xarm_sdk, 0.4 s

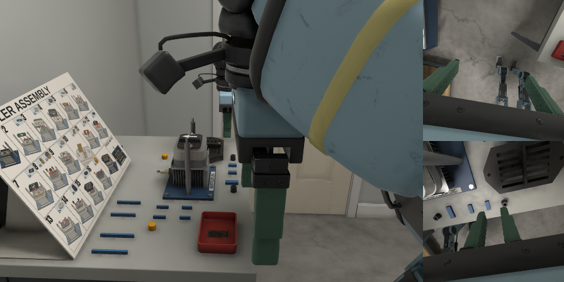R 416 -367 102, 1 0 -100, -3 -100 0, 24. L 411 287 282, 0 0 -100, 0 -100 0, 110. Base. Camera 452 575 471, 1 -92 -39, -100 -1 0
right.set_servo_cartesian([415.6, -367.3, 101.8, -179.8, -0.4, -1.6])
right.set_gripper_position(187)
left.set_servo_cartesian([411.2, 286.6, 281.6, 179.9, 0.0, 0.0])
left.set_gripper_position(850)
base.move(0.0, 0.0, 0.0)

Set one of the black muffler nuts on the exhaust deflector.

right.set_servo_cartesian([396.5, -389.6, 47.1, -179.8, -0.4, -1.1])
left.set_servo_cartesian([411.2, 286.7, 281.6, 180.0, 0.0, 0.0])
base.move(-0.1, 0.1, 0.0)
